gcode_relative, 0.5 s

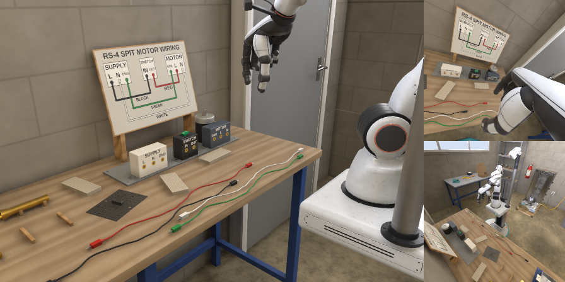R 400 101 1194, 4 7 -100, 87 -50 0, 50, tips 22 16 177, 22 114 177, 9 62 106, -14 57 94, -30 55 85. Base. Camera -216 930 1407, 64 -68 -36, -73 -68 -1

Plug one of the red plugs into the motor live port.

G91 G1 X13.6 Y-11.3 Z-15.4 A2.5 B-1.7 C-20.4 S26.4
M100 (thumb) 0.9 11.0 -17.8
M100 (index) 3.0 -17.4 -16.6
